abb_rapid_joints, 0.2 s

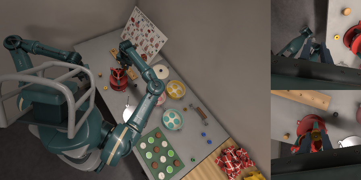R joints 95 6 -91 69 -85 91 -120, 517 12 188, 1 -1 -100, 4 -100 1, 26. L joints 105 61 -99 139 98 -87 -57, 301 202 181, 0 0 -100, 71 -70 0, 25. Torso joints 385. Base. Camera 9 -249 1020, 42 13 -90, 46 -88 9
T_ROB_R: MoveAbsJ [95.2,6.5,-91.4,68.8,-85.3,91.3,-120.2], vmax, fine, tool0;
T_ROB_R: g_MoveTo 26.1;
T_ROB_L: MoveAbsJ [105.4,60.6,-99.5,138.5,97.8,-87.0,-57.4], vmax, fine, tool0;
T_ROB_L: g_MoveTo 25.0;
Set_torso [385.4];
Set_base [0.0,0.0,0.0];

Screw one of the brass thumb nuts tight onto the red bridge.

T_ROB_R: MoveAbsJ [95.5,6.4,-91.8,68.6,-84.9,91.2,-95.0], vmax, fine, tool0;
T_ROB_R: g_MoveTo 17.1;
